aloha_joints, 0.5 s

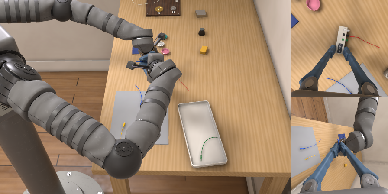R joints 45 76 -51 113 -68 52 -147, 501 -227 1016, 30 82 -49, 40 36 84, 2. L joints 80 -16 -105 45 -129 78 47, 636 -154 821, 33 0 -95, 1 -100 0, 26. Camera -94 -1005 1872, 41 54 -73, 76 -64 -5
[1.392, -0.272, -1.839, 0.794, -2.250, 1.369, 0.814, 0.21, 0.789, 1.326, -0.899, 1.975, -1.183, 0.909, -2.557, 0.02]

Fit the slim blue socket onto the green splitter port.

[1.502, -0.166, -1.800, 1.031, -2.236, 1.447, 0.904, 0.00, 0.794, 1.295, -0.906, 1.975, -1.215, 0.901, -2.571, 0.00]
